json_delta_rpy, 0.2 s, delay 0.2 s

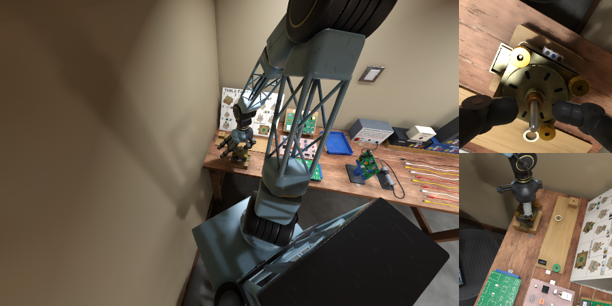R 468 -167 125, 0 0 -100, 28 96 0, 32, tips 0 -29 158, 30 120 161, 0 26 160, -30 124 158. Base. Camera 5 167 835, 53 -29 -80, -49 -87 0

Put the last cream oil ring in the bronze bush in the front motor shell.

{"arm": {"position": {"x": 41.5, "y": -12.7, "z": -7.6}, "rotation": {"roll": 0.6, "pitch": 0.1, "yaw": 2.0}, "index": {"index_x": 0.0, "index_y": -0.8, "index_z": 0.9}}}
